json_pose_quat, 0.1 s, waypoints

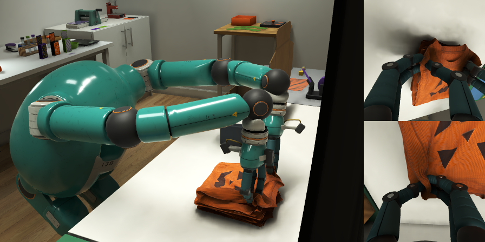R 677 -165 847, 0 -9 -100, -2 100 -9, 0, tips 0 -6 141, 12 11 144, -12 12 144. L 675 -13 851, 8 -31 -95, 23 -92 32, 0, tips 0 8 142, 12 -10 145, -12 -10 145. Base. Camera 976 -996 1408, -46 80 -38, 87 49 -3
{"right": {"position": [0.677, -0.165, 0.847], "rotation": [0.000, 0.009, -0.999, 0.045], "gripper": 0.000, "thumb": [0.000, -0.006, 0.141], "index": [0.012, 0.011, 0.144], "middle": [-0.012, 0.012, 0.144]}, "left": {"position": [0.675, -0.013, 0.851], "rotation": [0.159, 0.980, 0.121, 0.019], "gripper": 0.000, "thumb": [0.000, 0.008, 0.142], "index": [0.012, -0.010, 0.145], "middle": [-0.012, -0.010, 0.145]}, "base": [0.000, 0.000, 0.000]}

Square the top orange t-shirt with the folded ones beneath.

{"right": {"position": [0.677, -0.162, 0.847], "rotation": [0.001, 0.009, -0.999, 0.048], "thumb": [0.000, 0.013, 0.130], "index": [0.012, -0.008, 0.136], "middle": [-0.012, -0.007, 0.136]}, "left": {"position": [0.675, -0.016, 0.850], "rotation": [0.160, 0.979, 0.126, 0.020], "thumb": [0.000, -0.013, 0.130], "index": [0.012, 0.010, 0.136], "middle": [-0.012, 0.009, 0.136]}}
